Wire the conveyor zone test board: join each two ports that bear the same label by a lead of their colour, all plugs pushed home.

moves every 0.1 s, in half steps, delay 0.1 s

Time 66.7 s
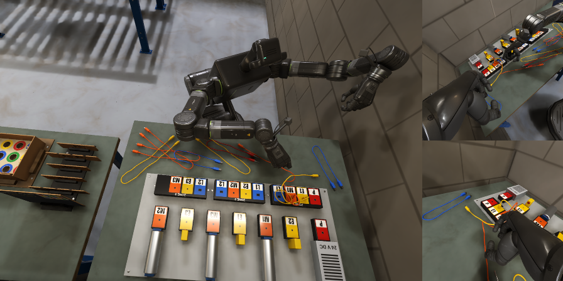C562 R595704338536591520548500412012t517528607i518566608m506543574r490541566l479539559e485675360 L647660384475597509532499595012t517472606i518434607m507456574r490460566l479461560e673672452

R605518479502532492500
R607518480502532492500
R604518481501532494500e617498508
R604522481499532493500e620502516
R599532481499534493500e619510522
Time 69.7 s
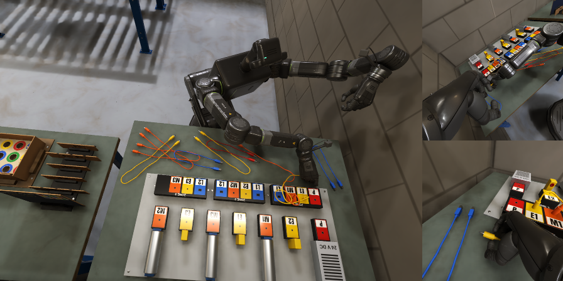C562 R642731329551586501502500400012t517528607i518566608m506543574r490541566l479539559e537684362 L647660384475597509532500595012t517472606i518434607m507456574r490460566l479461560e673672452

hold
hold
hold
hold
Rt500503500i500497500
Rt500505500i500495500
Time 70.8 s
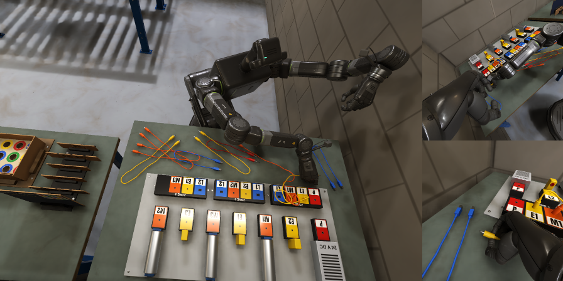C562 R642732329551586501502500400004t518533607i519558608m506543574r490541566l479539559e537684362 L647660384475597509532500595012t517472606i518434607m507456574r490460566l479461560e673672452

Rt501513493i502487492m500500498r500500497l500500498
Rt502521487i504480486m500500497
Rt502517491i502484490m500500497r500500497l501500497
R497492501t502512494i500488494m500500497r500500497
R494464499t502511495i501489495m500500497r500500497l501501498
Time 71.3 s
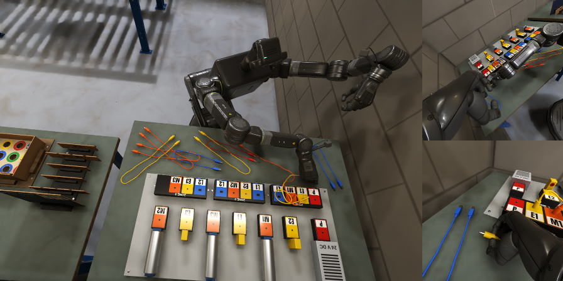C562 R642732329551586501502500400000t517534606i519556607m506543571r490541563l479539557e537684362 L647660384475597509532500595012t517472606i518434607m507456574r490460566l479461560e673672452

R489432495i502489494m500500497r500500497l500500498
R482424491t501512494m500500497r500500497l500500498e491466504
R479442492
R485468495m500500497r500501497l500501498
hold
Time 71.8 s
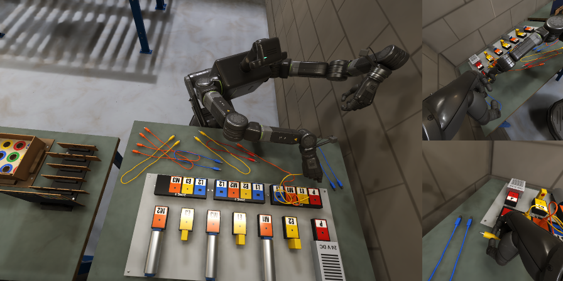C562 R639718327551586501502500400001t517534606i519556608m506543566r490540559l479540554e535678363 L647659385475597509532500595012t517472606i518434607m507456574r490460566l479461560e673672452

hold
Rt502512494i502488493m500501498r499501498l500501499
hold
R492478498501498507500
R482440491500492522500
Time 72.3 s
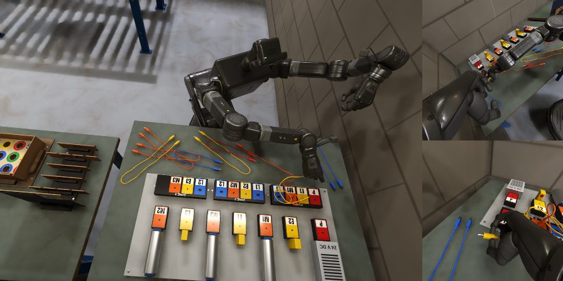C562 R638718327550587501502500400001t516534607i523555608m506544563r490542556l478541552e534677363 L647660384475597509532500595012t517472606i518434607m507456574r490460566l479461560e673672452

R472410484499488533500
R461404480497486537500
R451418473497486537500
R438432464495486536500t504513493m500501500r500501500l500500499
R426448456495484536500e512478517
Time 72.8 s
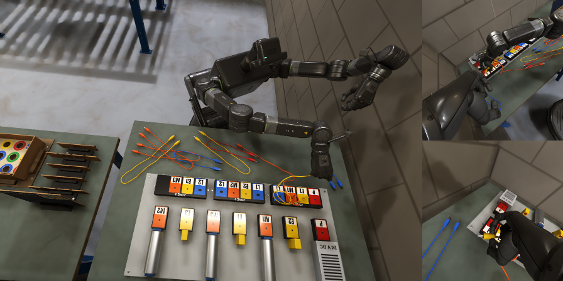C562 R628698321523597503512501401001t516534607i524555608m506544563r490542556l478541551e539669369 L647659385475597509532500595012t517472606i518434607m507456574r490460566l479461560e673672452

R419468452495484536500t505513493i497489493e502486510
R415480450493486537500e498492504
R415490450491486536500t505515491i499486491e490496497
R414494449491486536500i500487492r500501499
R414500449491486536500t503513493i501489494
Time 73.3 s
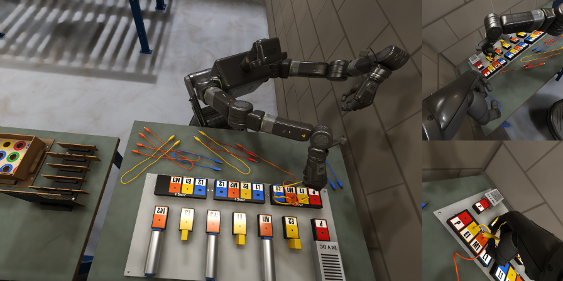C562 R607692308491600499525501403002t518534606i519556608m506545563r490543556l478541551e538664370 L647659384475597509532500595012t517472606i518434607m507456574r490460566l479461560e673672452

R414500449489486535500
R414498449488484537500
R414496449486486536500
R414498452487486534500
R413498451485486533500e457496487
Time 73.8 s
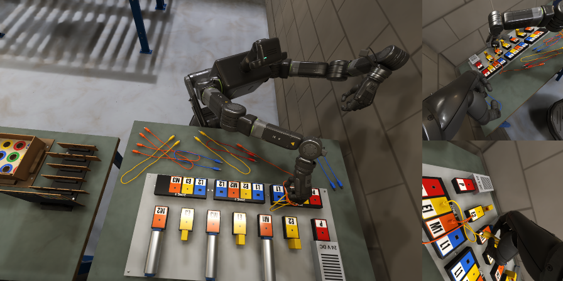C562 R584691294461591486537502407002t519534606i519556608m506545563r490544555l478541550e530665367 L647660384475597509532500595012t517472606i518434607m507456574r490460566l479461560e673672452

R414498449485484533500
R415496450484484532500
R415500450484486532500
R414500452482486531500
R414502452482486531500t501512494e444504492
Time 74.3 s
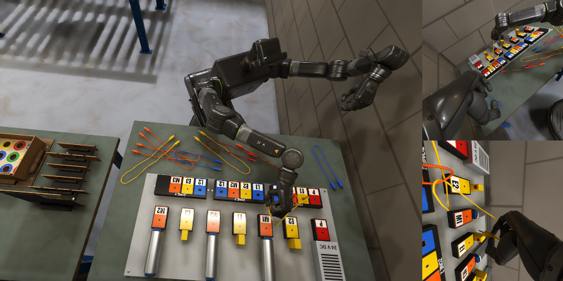C562 R562691280440573468549502413002t519534606i519556608m506545563r490544555l478541550e517664363 L647659384475597509532500595012t517472606i518434607m507456574r490460566l479461560e673672452

R416512453482486531500e445506492
R420526455480484530500t500513494i502488493e443514489
R436540463483486525500e450522488
R462548478489492517500e471524490
R484544492494496508500e489522490
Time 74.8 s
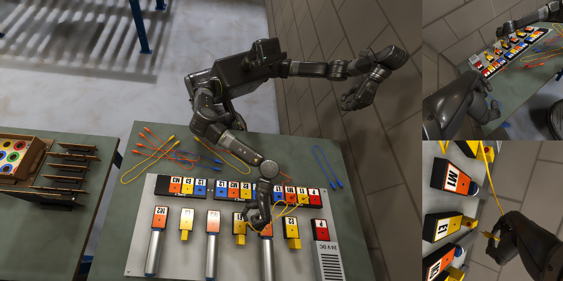C562 R542696268429550450559502419002t518534606i519556608m506545563r490544555l478541550e501666361 L647659384475597509532500595012t517472606i518434607m507456574r490460566l479461560e673672452

R496528500e499514493
R496512503e505506496
R498502504
hold
hold
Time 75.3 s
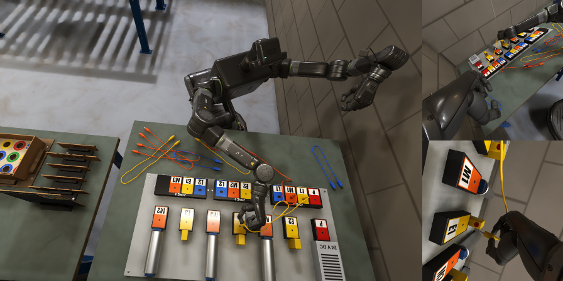C562 R541702267429547448560502420002t518534606i519556608m506545563r490544555l478541550e499669360 L647659384475597509532500595012t517472606i518434607m507456574r490460566l479461560e673672452

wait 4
R499498502
hold
hold
R500522500501500503500e504526488
R498546499502500505500e505540485
R496552498t502514493i503487492
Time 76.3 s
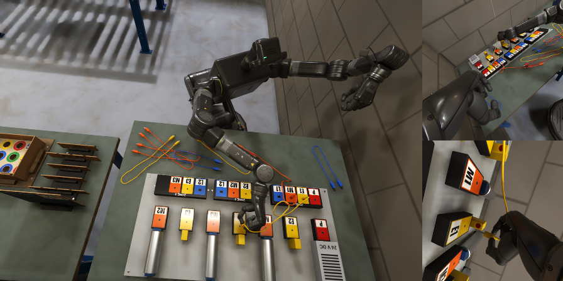C562 R542705267428547449560503420002t518534606i519556608m506545563r490544555l478541550e499670359 L647659385475597509532500595012t517472606i518434607m507456574r490460566l479461560e673672452

R498536499501500503500t501513494
R499520502i503488493
R500512504
R501508503
R499508502
